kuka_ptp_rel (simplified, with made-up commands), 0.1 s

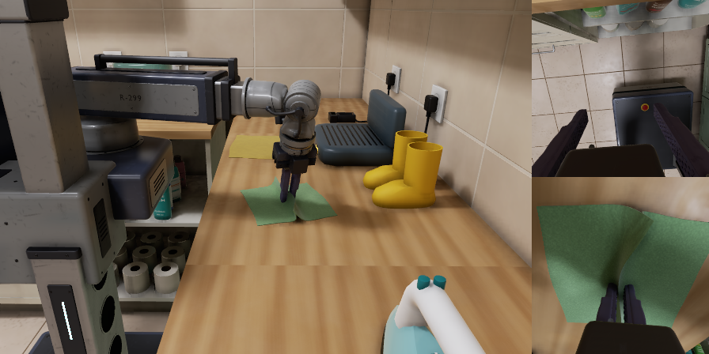R joints 102 7 7 17 -98 64, 34 -555 876, 31 8 -95, -26 97 0, 7. L joints 0 2 18 0 -90 0, 470 171 864, 0 0 -100, 0 -100 0, 80. Torso joints 613. Camera -774 -515 1260, 92 1 -39, 1 -100 0

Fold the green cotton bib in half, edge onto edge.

R: GRIP(0.2)
